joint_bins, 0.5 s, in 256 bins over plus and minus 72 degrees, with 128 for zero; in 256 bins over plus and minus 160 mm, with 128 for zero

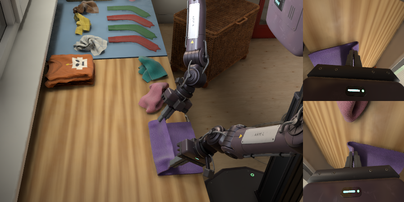R joints 58 33 -125 91 7 -43 24, 452 -98 810, 59 17 -79, -80 0 -60, 3. L joints 50 44 -116 94 11 -33 10, 446 129 818, 57 -26 -78, 80 0 60, 3. Torso joints 887. Base. Camera 645 842 1717, -12 -75 -65, -99 13 3

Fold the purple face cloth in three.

114 121 123 115 164 125 106 12 118 118 116 113 163 130 115 1 129 128 128 128
